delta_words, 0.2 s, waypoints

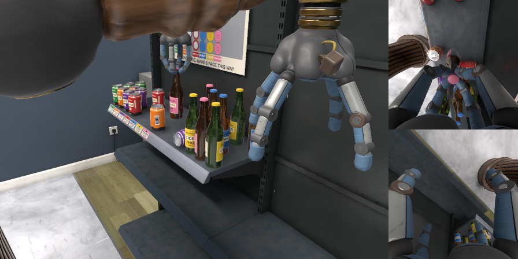R 190 202 467, 0 100 0, -57 0 82, 195, tips 0 -110 179, 109 0 179, 0 109 179, -109 0 179. L -77 234 1253, 0 100 0, 25 0 97, 19, tips 0 19 178, 18 0 178, 0 -19 179, -20 0 178. Base. Camera 502, 0 38 92, 100 -1 0

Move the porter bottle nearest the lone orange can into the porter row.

R down 1 away 1 tipaway 0t500500500r500500500 L right 7 down 12 away 48 tipaway 0 close 15t500473482i462500471m500541469r540500470 B500500500
